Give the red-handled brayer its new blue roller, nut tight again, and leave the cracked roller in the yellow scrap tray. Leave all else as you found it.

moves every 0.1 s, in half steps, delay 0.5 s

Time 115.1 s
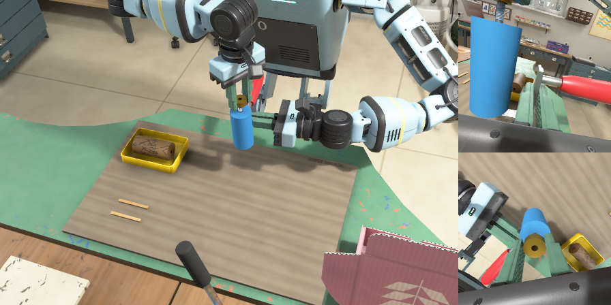C546 R494690466500600500422500438029e434647513 L493712479404500527527500596005e620715488

R500506500
R500504500500500500500
hold
hold
R502498502
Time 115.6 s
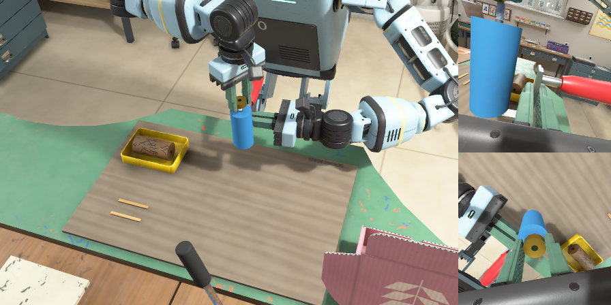C546 R494690464500600500422500438029e435647513 L493713479404500527527500596005e620715488

R502492502
R503494506
R503498510
R503502508
R502504502
R500506500
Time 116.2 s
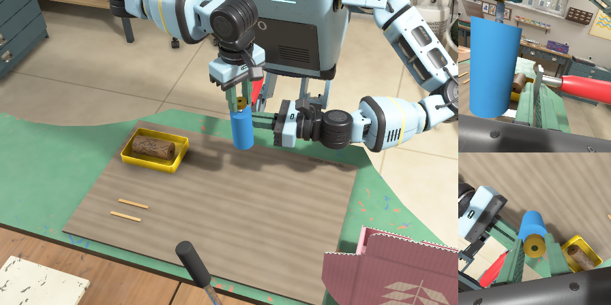C546 R494690464500600499422500437029e435647513 L493712479404500527527500596005e620715488

R500506500
hold
R500504500
hold
hold
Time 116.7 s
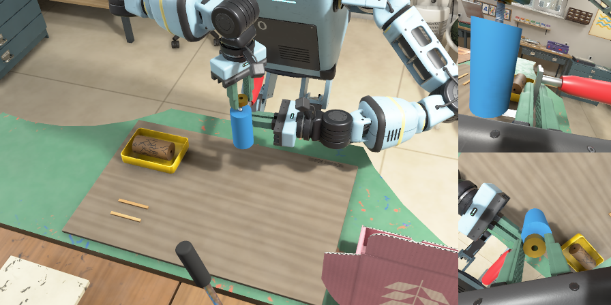C546 R495690465500600499422500437029e434647513 L493712479404500527527500596005e620715488

R500498500
R500492500
R496494497
R493498493
R493502495
R496506497
R500506500
